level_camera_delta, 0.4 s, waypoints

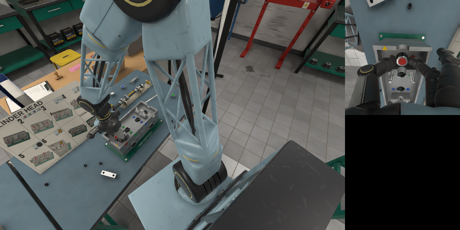R -287 664 371, -1 100 1, -81 -1 58, 26, tips 0 -26 175, 30 95 176, 0 23 177, -30 96 176. Base. Camera 779, 0 79 61, 100 0 0

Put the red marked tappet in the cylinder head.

R500500500500500500499t500499500i500500500m500501500r500501500
